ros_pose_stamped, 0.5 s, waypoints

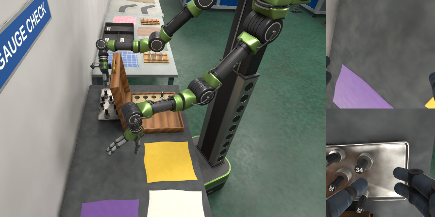R 636 -397 107, 0 5 -100, -30 -95 -5, 34, tips 0 -26 146, 12 25 147, -12 25 147. L 727 220 135, 48 0 -88, -88 0 -48, 126, tips 0 75 145, 12 -74 147, -12 -74 147. Base. Camera 919 875 1015, -38 -65 -66, -89 45 7
right_pose: {position: {x: 0.6360, y: -0.3970, z: 0.1074}, orientation: {x: -0.988, y: 0.154, z: 0.002, w: 0.027}}
right_gripper: {position: 0.0342}
right_thumb: {thumb_x: 0.0000, thumb_y: -0.0261, thumb_z: 0.1458}
right_index: {index_x: 0.0115, index_y: 0.0251, index_z: 0.1468}
right_middle: {middle_x: -0.0115, middle_y: 0.0253, middle_z: 0.1465}
left_pose: {position: {x: 0.7273, y: 0.2199, z: 0.1352}, orientation: {x: -0.685, y: 0.685, z: -0.174, w: 0.175}}
left_gripper: {position: 0.1261}
left_thumb: {thumb_x: 0.0000, thumb_y: 0.0752, thumb_z: 0.1454}
left_index: {index_x: 0.0115, index_y: -0.0741, index_z: 0.1465}
left_middle: {middle_x: -0.0115, middle_y: -0.0741, middle_z: 0.1465}
base: {forward: 0.0000, left: 0.0000, turn_left: 0.000}

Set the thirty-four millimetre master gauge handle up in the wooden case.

right_pose: {position: {x: 0.6565, y: -0.3565, z: 0.0986}, orientation: {x: -0.988, y: 0.154, z: -0.001, w: 0.027}}
right_thumb: {thumb_x: 0.0000, thumb_y: -0.0262, thumb_z: 0.1457}
right_index: {index_x: 0.0115, index_y: 0.0255, index_z: 0.1466}
right_middle: {middle_x: -0.0115, middle_y: 0.0252, middle_z: 0.1466}
left_pose: {position: {x: 0.7272, y: 0.2202, z: 0.1351}, orientation: {x: -0.685, y: 0.685, z: -0.174, w: 0.175}}
base: {forward: 0.0002, left: 0.0001, turn_left: 0.000}
